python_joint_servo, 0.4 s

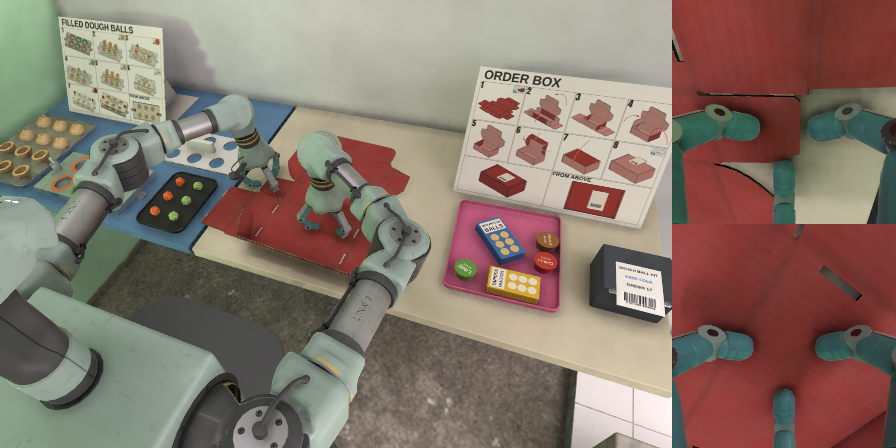R joints 80 12 -77 71 117 -118 -84, 577 -44 805, 0 1 -100, -100 -1 0, 52, tips 0 -34 135, 29 17 134, -30 18 135. L joints 91 19 -102 48 130 -91 -11, 667 175 803, 5 -12 -99, -42 90 -13, 40, tips 0 28 132, 25 -14 133, -24 -14 132. Torso joints 251. Base. Camera -16 -370 1593, 58 30 -76, 37 -92 -8
right.servo_j([1.393, 0.207, -1.351, 1.235, 2.039, -2.059, -1.467])
right.gripper.move(0.052)
right.move_thumb(0.000, -0.034, 0.135)
right.move_index(0.029, 0.017, 0.134)
right.move_middle(-0.030, 0.018, 0.135)
left.servo_j([1.582, 0.328, -1.778, 0.834, 2.261, -1.580, -0.186])
left.gripper.move(0.040)
left.move_thumb(0.000, 0.028, 0.132)
left.move_index(0.025, -0.014, 0.133)
left.move_middle(-0.024, -0.014, 0.132)
torso.move(0.251)
base.move(0.000, 0.000, 0.000)

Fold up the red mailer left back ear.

right.servo_j([1.354, 0.209, -1.354, 1.236, 1.995, -2.034, -1.482])
right.gripper.move(0.079)
right.move_thumb(0.000, -0.033, 0.135)
right.move_index(0.048, 0.025, 0.141)
right.move_middle(-0.049, 0.024, 0.141)
left.servo_j([1.577, 0.300, -1.775, 0.813, 2.260, -1.580, -0.177])
left.move_thumb(0.000, 0.027, 0.133)
left.move_middle(-0.024, -0.014, 0.133)
